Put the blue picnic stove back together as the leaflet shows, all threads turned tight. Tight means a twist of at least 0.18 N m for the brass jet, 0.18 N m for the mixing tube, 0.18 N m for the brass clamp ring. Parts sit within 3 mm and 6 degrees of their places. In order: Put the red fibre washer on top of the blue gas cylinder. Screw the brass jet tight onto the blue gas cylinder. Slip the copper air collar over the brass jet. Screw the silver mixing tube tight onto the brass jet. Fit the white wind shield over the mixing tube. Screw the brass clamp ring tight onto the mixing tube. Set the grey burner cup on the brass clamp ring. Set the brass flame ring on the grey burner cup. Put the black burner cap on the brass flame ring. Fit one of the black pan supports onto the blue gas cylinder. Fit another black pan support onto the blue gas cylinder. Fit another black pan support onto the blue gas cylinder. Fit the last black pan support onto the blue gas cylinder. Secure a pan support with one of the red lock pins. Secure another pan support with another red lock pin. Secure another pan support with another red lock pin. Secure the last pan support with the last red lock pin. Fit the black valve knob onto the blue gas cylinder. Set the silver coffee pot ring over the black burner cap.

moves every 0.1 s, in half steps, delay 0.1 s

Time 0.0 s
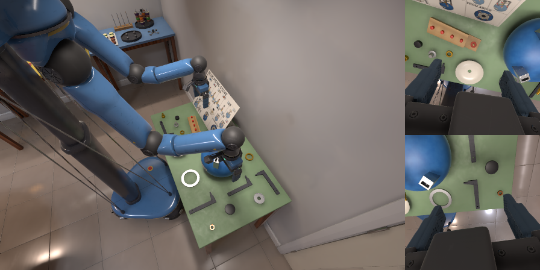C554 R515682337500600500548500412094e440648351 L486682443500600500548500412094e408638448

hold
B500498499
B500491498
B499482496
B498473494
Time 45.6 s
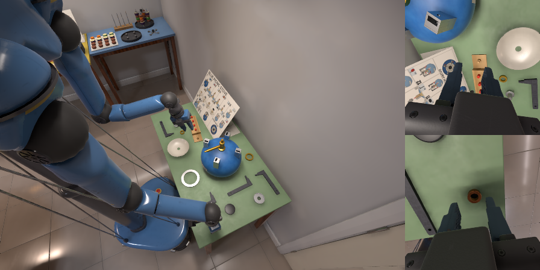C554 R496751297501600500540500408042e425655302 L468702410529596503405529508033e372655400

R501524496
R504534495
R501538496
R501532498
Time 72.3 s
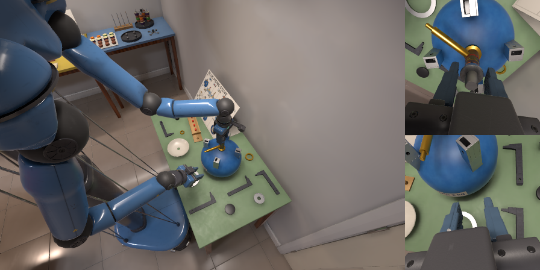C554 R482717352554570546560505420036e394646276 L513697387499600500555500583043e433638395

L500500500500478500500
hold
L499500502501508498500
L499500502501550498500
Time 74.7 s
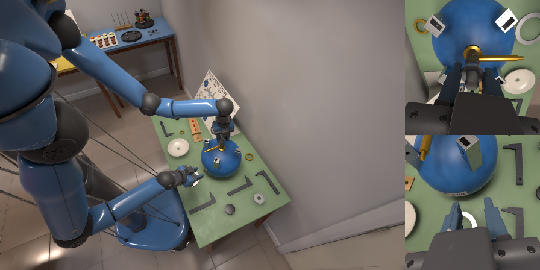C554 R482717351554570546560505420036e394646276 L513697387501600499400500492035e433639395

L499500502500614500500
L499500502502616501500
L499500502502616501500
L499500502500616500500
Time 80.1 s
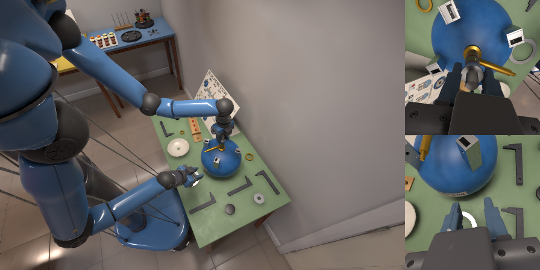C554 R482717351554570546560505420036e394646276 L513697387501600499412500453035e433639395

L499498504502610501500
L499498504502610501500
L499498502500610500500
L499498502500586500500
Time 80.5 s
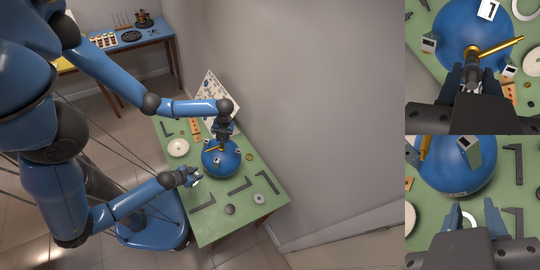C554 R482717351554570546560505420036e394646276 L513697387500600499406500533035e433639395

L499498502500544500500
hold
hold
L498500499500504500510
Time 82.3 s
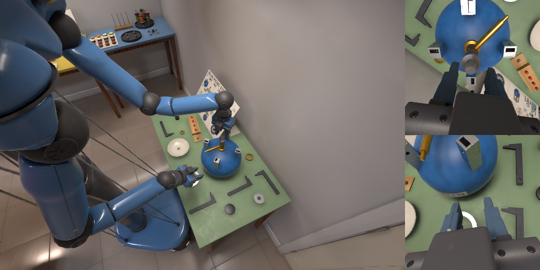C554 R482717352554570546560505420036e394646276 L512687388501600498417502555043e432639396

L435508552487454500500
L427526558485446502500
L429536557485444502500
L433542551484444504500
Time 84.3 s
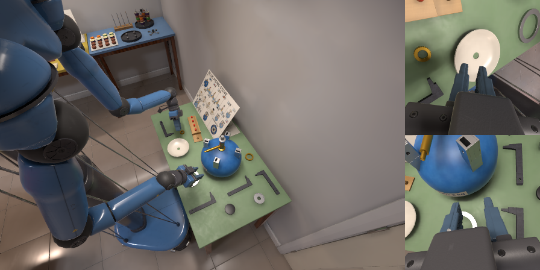C554 R482717352554570546560505420036e394646276 L446736435513585450494450414016e390654410

L474560503489474516500
L488540492495484511500
L496520493
hold
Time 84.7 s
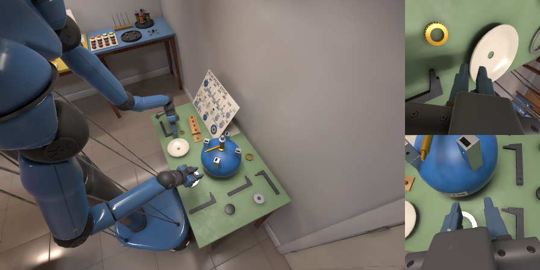C554 R482717352554570546560505420036e394646276 L440749437514582445518443420016e394653418

hold
hold
L502510494499500502500
L503520488
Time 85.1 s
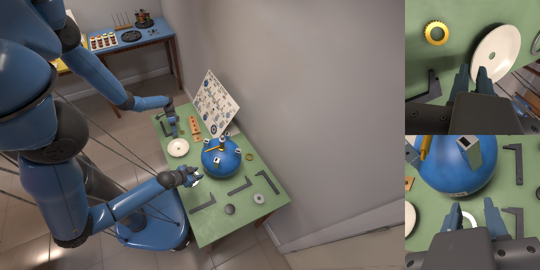C554 R482717351554570546560505420036e394646276 L440750436514582445518443420016e394653418

L505528483
L506532479
L505526483
L503516488
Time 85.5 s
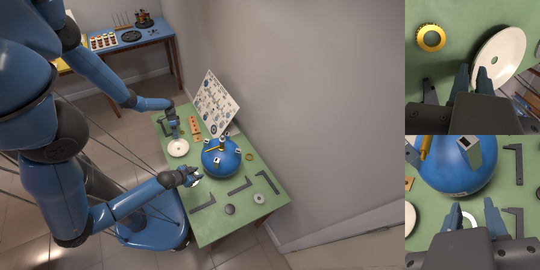C554 R482717352554570546560505420036e394646276 L441756432513582445519443420016e397651421

hold
hold
L500500500500500500484
hold
hold
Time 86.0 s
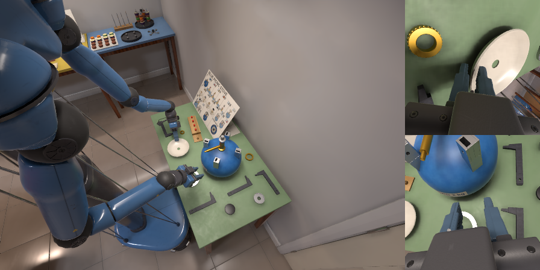C554 R482717352554570546560505420036e394646276 L441758431513582445519443420016e399651422

hold
hold
hold
hold
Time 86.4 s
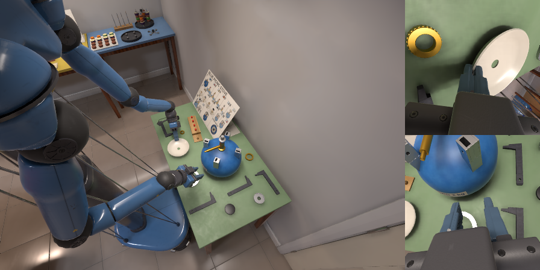C554 R482717351554570546560505420036e394646276 L441758431513582445519443420004e399651422

hold
L499486504
L500468508
L500452506
L505438504499498498500
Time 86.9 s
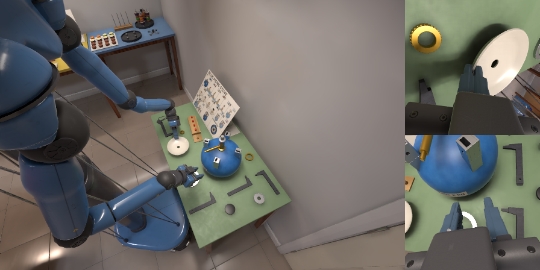C554 R482717352554570546560505420036e394646276 L442753432513583445519444420003e396652419

L516420496499496498500
L528408489499494498500
L537406481497494497500
L542408477497494497500
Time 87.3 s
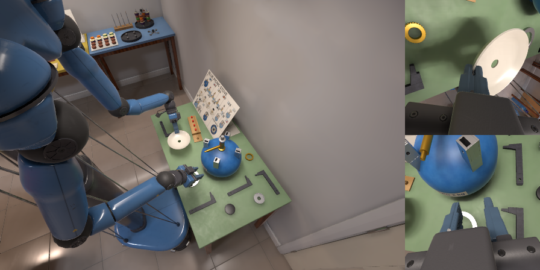C554 R482717352554570546560505420036e394646276 L446735431516583446521444420003e388654409

L547412474497494497500
L551414473497494497500
L555416470499494498500
L557418469498494499500
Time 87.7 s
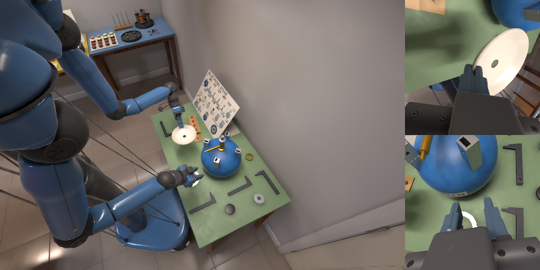C554 R482717352554570546560505420036e394646276 L456716426520582446524443422003e386655405

L559422467498494499500
L563426468498494499500
L566430467498496499500
L568432466498496499500
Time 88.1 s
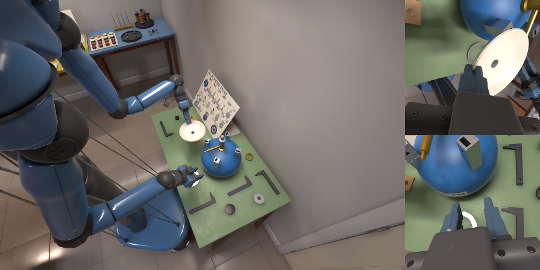C554 R482717352554570546560505420036e394646276 L470699418522582447527443423003e389655406

L571436464499496502500
L575440464
L580448463499498502500
L582456461
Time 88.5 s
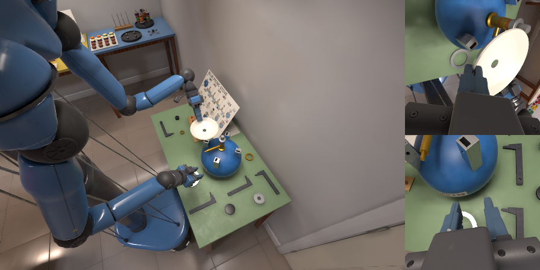C554 R482717352554570546560505420036e394646276 L486685410522582448530443423003e400653409

L581470463
L578484468500498500500
L556500479
L531514488500500500500
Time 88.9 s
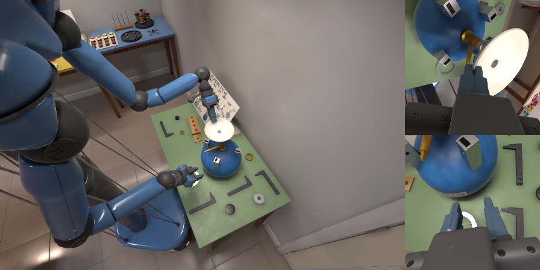C554 R482717352554570546560505420036e394646276 L504680403522583448531444424003e415648411

L510512495
hold
hold
L499500502498500499500
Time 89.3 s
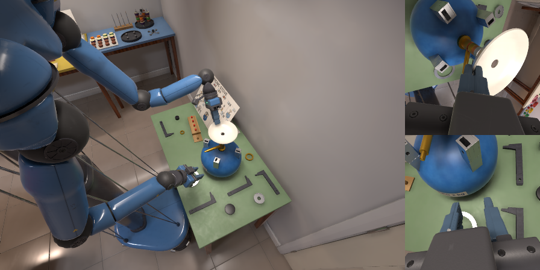C554 R482717352554570546560505420036e394646276 L506682402522583448531444423003e418647411

L500502500
L501508498498500499500
L501518498497500497500
L501518498
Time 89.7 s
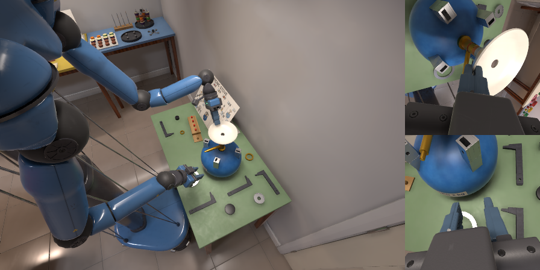C554 R482717352554570546560505420036e394646276 L507684401522582447531443424003e418647411

L498516499
L498512499
L498510499
hold
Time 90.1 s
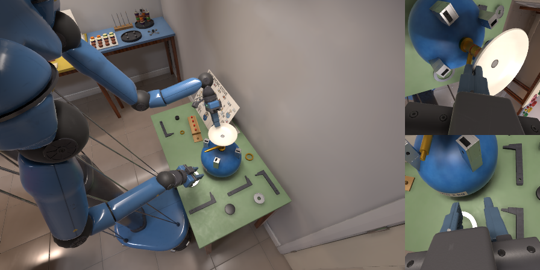C554 R482717352554570546560505420036e394646276 L507687401523581446531442425003e417647411

hold
hold
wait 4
L500508500
L500518500
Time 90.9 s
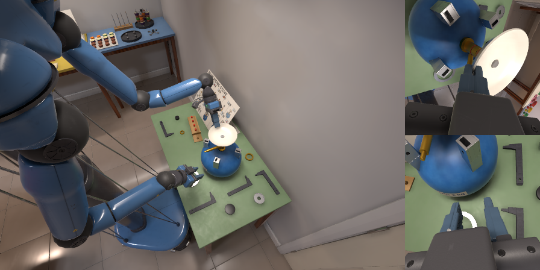C554 R482717352554570546560505420036e394646276 L506688401523581447531442425003e417647411

L500520500
L498516499500500500512
L498508499
hold
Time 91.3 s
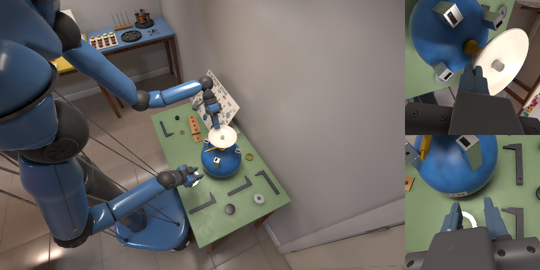C554 R482717352554570546560505420036e394646276 L506692401522581447531442425003e416647411

hold
L499498502
L497486510
L493474517
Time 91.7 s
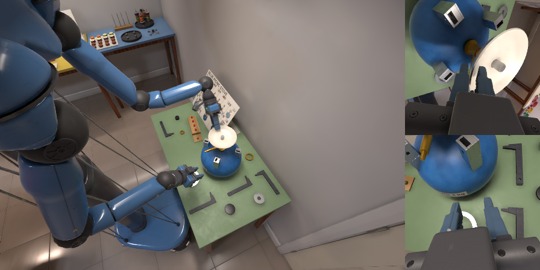C554 R482717352554570546560505420036e394646276 L506692401523581447531442425015e416647411

L485474525501496504500
L473486530502490509500
L455510539504482516500
L439534545506472523500
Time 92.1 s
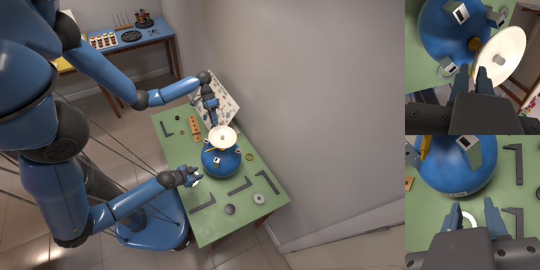C554 R482717352554570546560505420036e394646276 L503687407522582448535444426015e415648412

L432550549507464525500
L429558550509458528529
L432564549508454529500
L436566548511452528500
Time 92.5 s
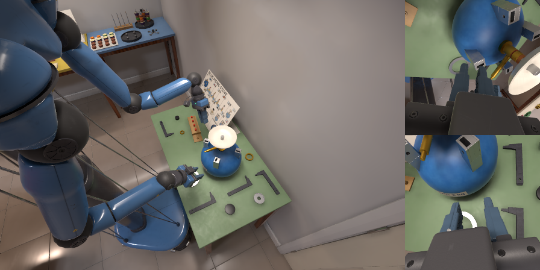C554 R482717352554570546560505420036e394646276 L488697417518589458564456436015e404652411

L439566547513452527500
L441566545513452527500
L443568546512450524500
L443568546515448521500
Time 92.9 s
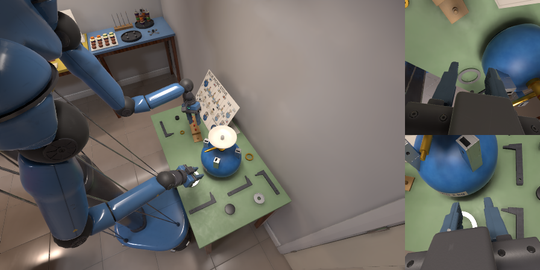C554 R482717352554570546560505420036e394646276 L474712428512595471590477463044e396654408

L443568546515448519500
L443572546516450517500
L445574546516450515500
L447576545517452513500
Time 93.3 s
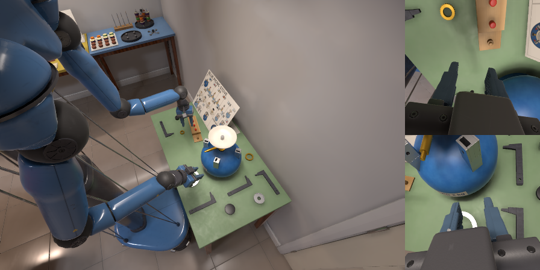C554 R482717352554570546560505420036e394646276 L462728438506599485600494500044e391654406

L452574542516458511500
L460570536513464506500
L474556526510474503500
L488538513508484502500
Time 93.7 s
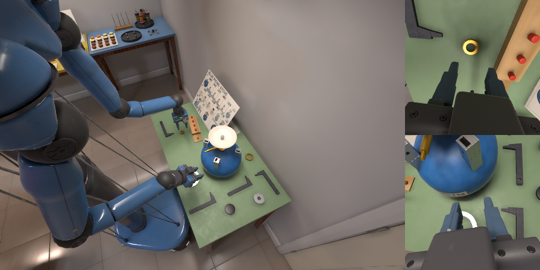C554 R482717352554570546560505420036e394646276 L451745447501600497595500533044e390654407

L496518505
hold
L500498500500500500500
hold
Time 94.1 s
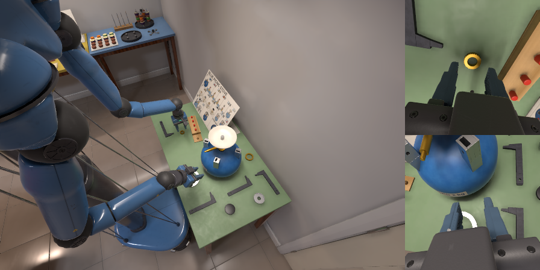C554 R482717352554570546560505420036e394646276 L449750449500600500592500540044e391654408

L500500500
L500512500
L500524500
L500532500
L500536500
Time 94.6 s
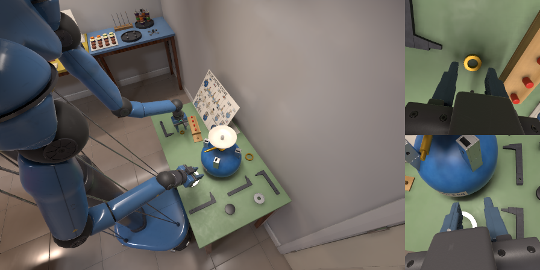C554 R482717352554570546560505420036e394646276 L449753449500600500592500540044e393654409

L500532500
L500522500
hold
hold
